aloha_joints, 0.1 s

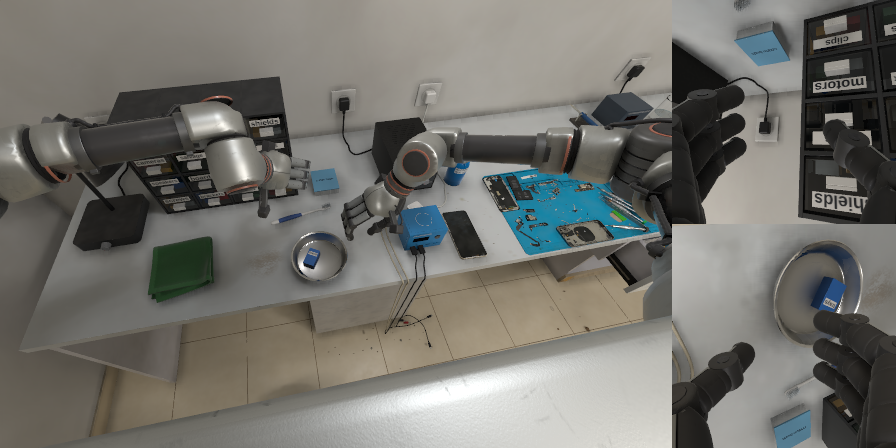R joints 74 48 -98 98 -85 53 134, 498 -144 126, 0 43 -90, 0 90 43, 45, tips 0 -32 145, 23 31 146, 0 30 146, -23 31 147. L joints 84 26 -95 101 -137 58 155, 631 13 217, 64 -29 -71, 41 91 0, 60, tips 0 40 145, 23 -38 146, 0 -38 147, -23 -37 146. Torso joints 738. Camera 121 -13 707, 57 -10 -82, -18 -98 0
[1.461, 0.459, -1.656, 1.756, -2.387, 1.017, 2.698, 0.48, 0.000, 0.040, 0.145, 0.023, -0.038, 0.146, 0.000, -0.038, 0.147, -0.023, -0.037, 0.146, 1.295, 0.836, -1.718, 1.708, -1.483, 0.917, 2.336, 0.36, 0.000, -0.032, 0.145, 0.023, 0.031, 0.146, 0.000, 0.030, 0.146, -0.023, 0.031, 0.147, 0.738]

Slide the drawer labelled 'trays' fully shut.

done
